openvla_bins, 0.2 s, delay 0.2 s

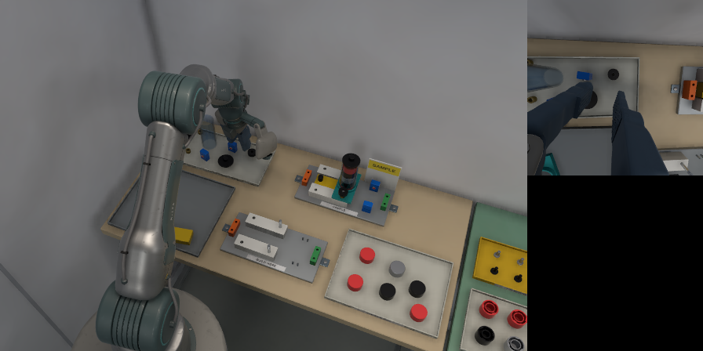R -55 -92 1533, 15 47 87, 79 47 -39, 36. Base. Camera 1261, -2 -61 -79

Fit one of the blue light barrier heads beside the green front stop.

123 128 143 128 122 121 103 128 128 128
